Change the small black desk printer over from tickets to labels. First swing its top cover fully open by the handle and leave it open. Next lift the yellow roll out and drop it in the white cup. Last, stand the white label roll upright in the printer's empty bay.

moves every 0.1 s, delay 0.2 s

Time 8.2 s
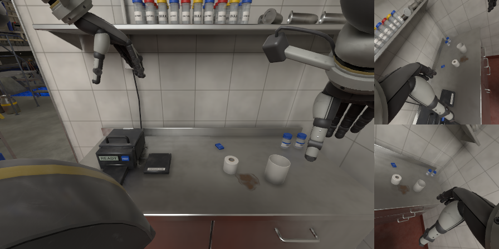C527 R551533300500600500571500570081t513490603i518589604m503590605r489590602l476588586e594495231 L464514336500600500429500429080t513510603i518411604m503411605r489410602l476412586e390510284

hold
R501503501 L501503501
R502511502e504511504 L502510502e503509501
R502520502499500501500e508520509 L503519503499500501500e506518501
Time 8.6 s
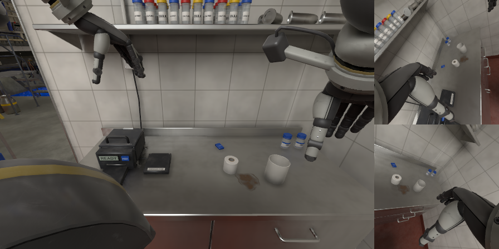C527 R551533300500600500571500571081t513490603i518589604m503590605r489590602l476588586e594495231 L464514336500600500429500429080t513510603i518411604m503411605r489410602l476412586e391510284

R503527503e510526512 L504525503e507525501
R503529503499500501500e511526513 L503528503e505527498
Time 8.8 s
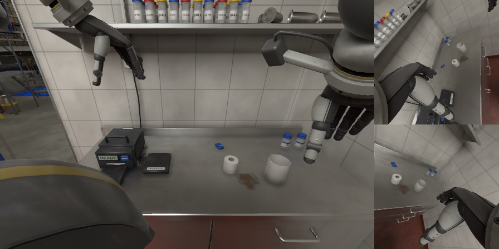C527 R551534300500600500571500571081t513490603i518589604m503590605r489590602l476588586e594494231 L464514336500600500429500429080t513510603i518411604m503411605r489410602l476412586e390509283

R500524500e510523513 L499524500500500500500e505525497
R498520499e509520512 L498520499e506523497
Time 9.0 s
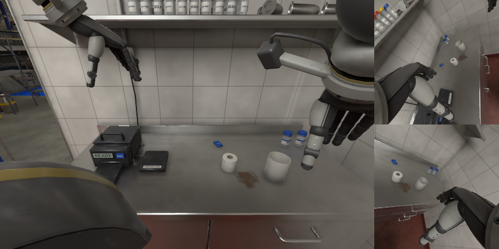C527 R548535297499600499571502570081t513490603i518589604m503590605r489590602l476588586e593495230 L462515333499600499429499429080t513510603i518411604m503411605r489410602l476412586e388509280

R500520500e509520513 L500518500e507523497
R505525504498500501500e512525515 L500518500e508525497
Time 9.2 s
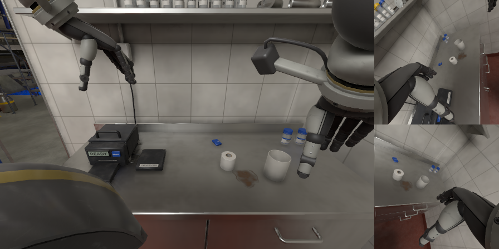C527 R546536295498600499571502571081t513490603i518589604m503590605r489590602l476588586e593496231 L459516331499600499429499429080t513510603i518411604m503411605r489410602l476412586e387510277

R508529508497500503500e514530517 L499517498e508527495
R508525508497500503500e514528516 L497512496501500499500e508525494
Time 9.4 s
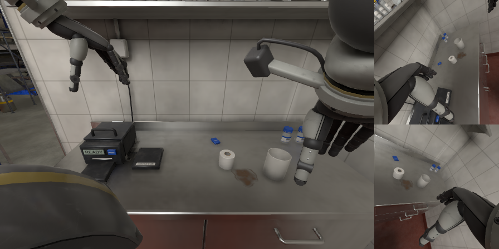C527 R543536292498600498571502571081t513490603i518589604m503590605r489590602l476588586e592496230 L456516328499600499429499429080t513510603i518411604m503411605r489410602l476412586e385511273

R504512504 L496504496e504516494
L496499497
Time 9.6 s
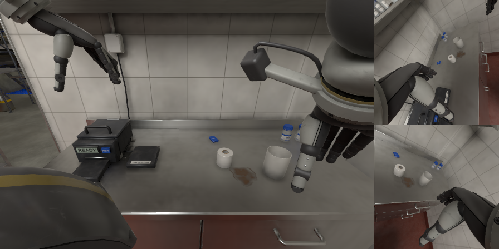C527 R542538291496600496571506570081t513490603i518589604m503590605r489590602l476588586e592497230 L452514324499600499429499429080t513510603i518411604m503411605r489410602l476412586e384512269

hold
hold
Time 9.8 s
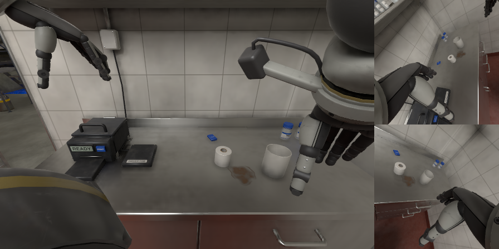C527 R540537290495600495571507570081t513490603i518589604m503590605r489590602l476588586e592499231 L450512322500600500429500429080t513510603i518411604m503411605r489410602l476412586e383514266

L503502502
R503503502 L501502504500499500500t500499501i500502501m500502500r500502500l500501501
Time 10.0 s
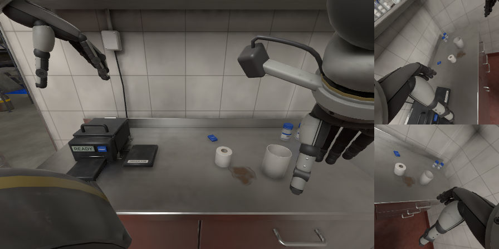C527 R541537290496600495571506570081t513490603i518589604m503590605r489590602l476588586e593499232 L450512322500600500429501429080t513510603i518411604m503411605r489410602l476412586e384514266

R508502499e503496491 L491507515503495502500t500495501i500505501m500505500r500505500l500504502e498511510
R516503499e507493483 L483514529506490504500t500492501i500508501m500508500r500508500l500506503e497513510
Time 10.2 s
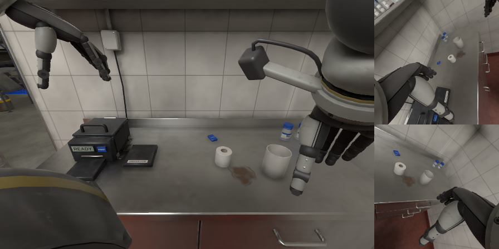C527 R541537290495600495571507570081t513490603i518589604m503590605r489590602l476588586e592499231 L450513322500600500429500429080t513510603i518411604m503411605r489410602l476412586e383514266

R524504500e511499480 L481520538507487505500t500490501i500509500m500510500r500510500l500507504e498507503
R530505500 L480521540508486506500t500489500i500510500m500511500r500511500
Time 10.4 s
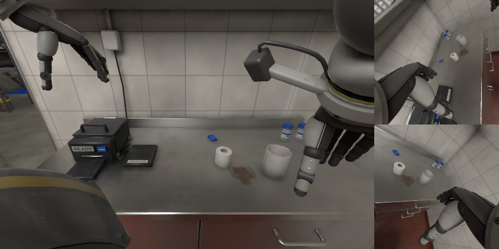C527 R543537290495600495571507570081t513490603i518589604m503590605r489590602l476588586e593499230 L447515327498600503433501426080t513507604i518415605m503414605r490414602l477415587e383516268

R535506498 L479520540509486506500t500489500i500510500m500511500r500511500l500506503
R537507498 L478520541509485506500t500489500i500511500m500511500r500511500l500507502
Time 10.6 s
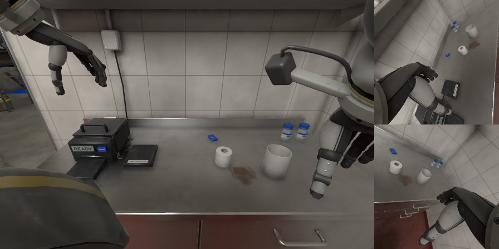C527 R549539290495600495571507570081t513490603i518589604m503590605r489590602l476588586e595498226 L443519335494600507441503419067t513501605i518421605m503420605r490420602l476419589e383517269

R540508499 L478520541509485506500t500494500i500510500m500511500r500510500l500509501
R542508500 L479520541509485506500t500493500i500502500m500501500r500505500l500508500
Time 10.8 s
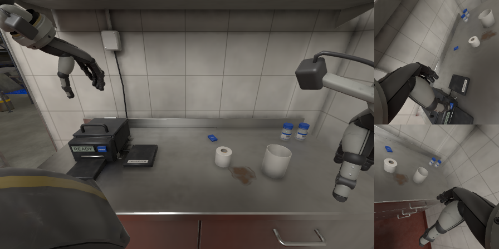C527 R556540289495600495571507570081t513490603i518589604m503590605r489590602l476588586e599501222 L438523344489599513449506414054t513494605i518428605m503427605r490427602l477423591e383517269

R542507499 L479520540509485505500t499500500i500501500m500501500r500501500l500500499
R542507499 L479521541509486505500t500498500i500502500m500502500r500502500l500501500
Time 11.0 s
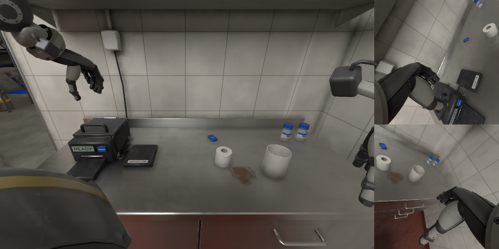C527 R565542289495600495571507570081t513490603i518589604m503590605r489590602l476588586e603504217 L433528353483597518459509409043t513490605i518434605m503434605r490433602l477429592e383516269

R540507499 L479521541509486506500t500498500i500502500m500501500l500503500
R539507499 L479521541508485506500t501488498i500506499m500503499e505500523
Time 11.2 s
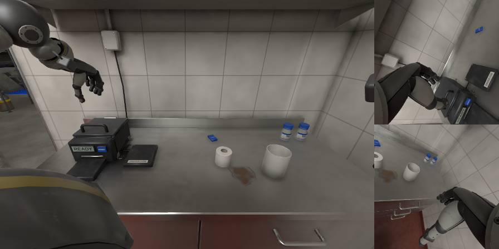C527 R574543289495600495571507570081t513490603i518589604m503590605r489590602l476588586e606508212 L429532362477595521469514406042t512488605i518433605m503433605r490434602l477430591e384515271

R535506499 L479521542508485506500t500498500i500501500m500502500l500503500e506503527
R531506500 L479521542508486506500t500495500i500504500m500503500e507505528
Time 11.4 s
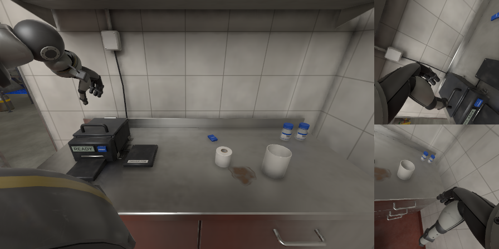C527 R583544289495600495571507570081t513490603i518589604m503590605r489590602l476588586e609511207 L424536371471592524478518404039t513487605i518435605m503434605r490435602l477432592e384514274

R526505500 L480519539508487505500t500504500i500499500m500501500
R521504499 L483517533507488504500t500503500i500499500
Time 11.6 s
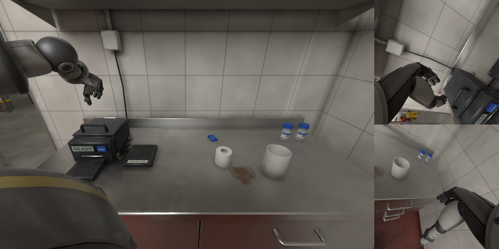C527 R590545288495600495571507570081t513490603i518589604m503590605r489590602l476588586e610513203 L419540380464590526488523403033t513482604i518437605m503436605r490436602l477434591e386515280

R512501499 L490510519505493503500t500503500
L496503507
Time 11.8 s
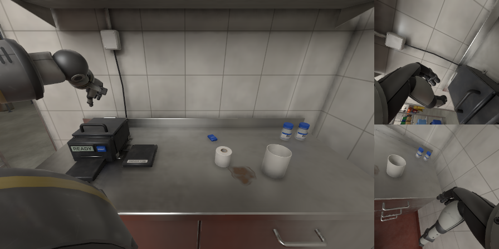C527 R595546288495600495571507570081t513490603i518589604m503590605r489590602l476588586e611515201 L415544387459587527496528404033t513483604i518438605m503437605r490436602l477434592e387516286

hold
L500500499
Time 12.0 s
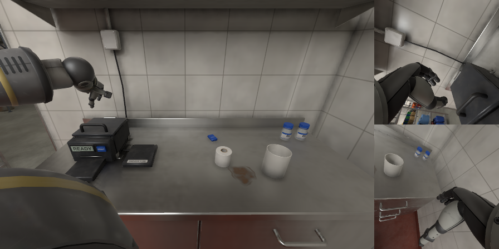C527 R597546288495600495571507570081t513490603i518589604m503590605r489590602l476588586e611516200 L413546391456585528499531405035t513485604i518437605m503437605r490436602l477434592e388517289

hold
hold
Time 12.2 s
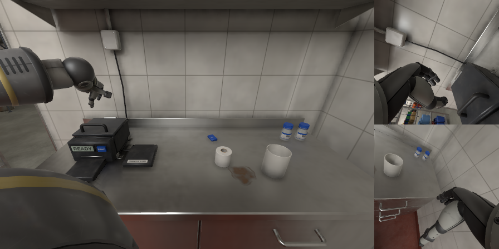C527 R597546288495600495571507570081t513490603i518589604m503590605r489590602l476588586e611516200 L413546391456585528499531405035t513485604i518437605m503437605r490436602l477434592e388517290

R500504501e502508504 L501503501
R501513502499500501500e508524508 L502510502499500501500e506496501
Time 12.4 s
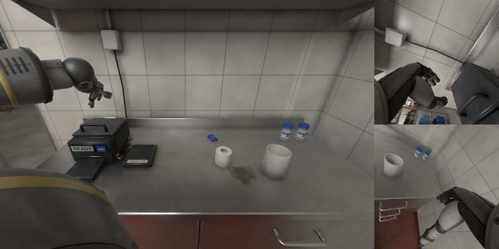C527 R597547288495600495571507570081t513490603i518589604m503590605r489590602l476588586e611516200 L413546391456585528499531405035t513485604i518437605m503437605r490436602l477434592e388517290

R503524503e514537512 L503520503e512494500
R504530503499500501500e517542513 L504527503499500501500e515497498
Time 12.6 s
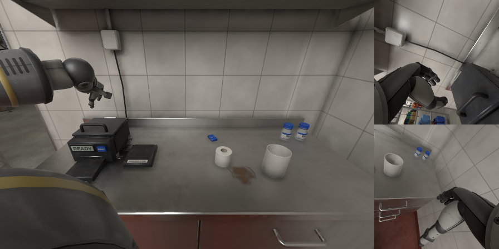C527 R597547288495600495571507570081t513490603i518589604m503590605r489590602l476588586e612516200 L413546391456585528499531405035t513485604i518437605m503437605r490436602l477434592e388517290

R502529501499500501500e517542513 L502527502499500500500e516500497
R500523500e515537512 L499522500e515502495
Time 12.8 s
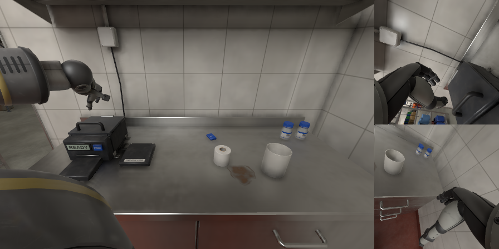C527 R595550286494600494571509570081t513490603i518589604m503590605r489590602l476588586e611520200 L411548389455585527499530405035t513485604i518437605m503437605r490436602l477434592e388511287

R499518499e514531511 L498519499e514504494
R499516499e513529512 L499518498e515505493
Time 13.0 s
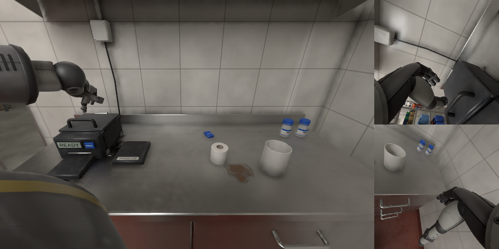C527 R591551282493600493570510570081t513490603i518589604m503590605r489590602l476588586e611524199 L407548385455585526499529404035t513485604i518437605m503437605r490436602l477434592e387506283

R498515498501500499500e513530513 L499517498e516504492
R497508498e513527515 L498512498501500499500e517503490
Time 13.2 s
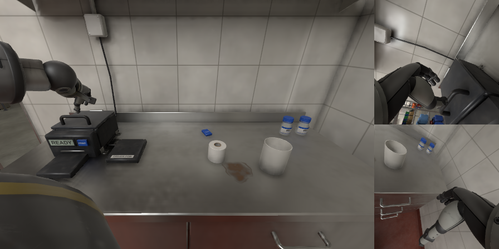C527 R588550279493600493570509570081t513490603i518589604m503590605r489590602l476588586e611526198 L404548382455585526499529404035t513485604i518437605m503437605r490436602l477434592e387502278

R497499497501500499500e508517512 L497503497502500498500e513500490
R498496498501500499500
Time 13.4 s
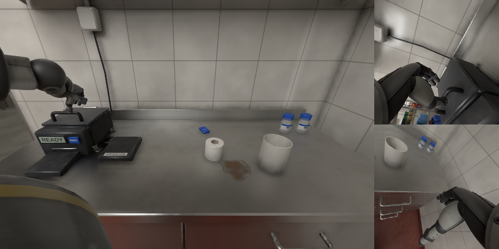C527 R584548275494600494571508570081t513490603i518589604m503590605r489590602l476588586e610528197 L400546378455585527499529404035t513485604i518437605m503437605r490436602l477434592e387498273

hold
hold
